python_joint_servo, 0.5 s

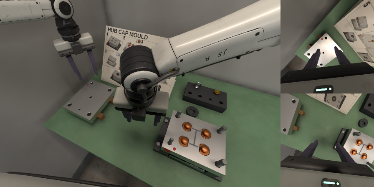R joints 113 5 -107 113 -83 71 106, 345 24 139, 15 -2 -99, -4 -100 1, 81. L joints 108 41 -116 74 110 -82 -116, 542 299 150, -5 -4 -100, 60 -80 0, 62. Torso joints 362. Base. Head 7 50. Camera 146 9 526, 63 7 -77, 12 -99 0
right.servo_j([1.966, 0.089, -1.873, 1.964, -1.442, 1.245, 1.856])
right.gripper.move(0.081)
left.servo_j([1.883, 0.719, -2.030, 1.293, 1.925, -1.432, -2.016])
left.gripper.move(0.062)
torso.move(0.362)
base.move(0.000, 0.000, 0.000)
head.move(0.116, 0.881)

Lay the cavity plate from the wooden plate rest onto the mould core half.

right.servo_j([1.908, -0.195, -1.915, 1.769, -1.734, 1.098, 1.608])
left.servo_j([1.701, 0.566, -1.990, 0.917, 1.910, -1.420, -2.586])
head.move(0.113, 0.881)
